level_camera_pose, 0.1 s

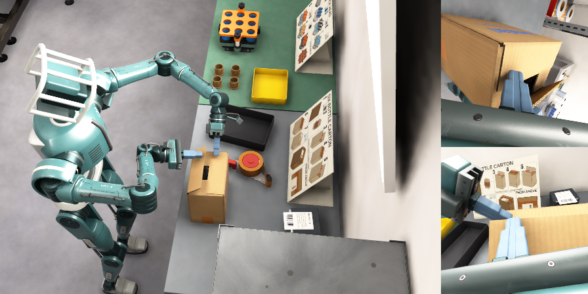R -114 1578 1107, 97 21 11, 12 -1 -99, 0. L -48 1609 1138, -7 67 -74, -8 -75 -66, 0. Base. Camera 2703, -2 81 59, 100 2 0
R471894527597521511512499401000 L488902535493567426492425434000 B500500500

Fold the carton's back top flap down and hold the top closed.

R478899526597522511511499401001 L487903534492567426493426433000
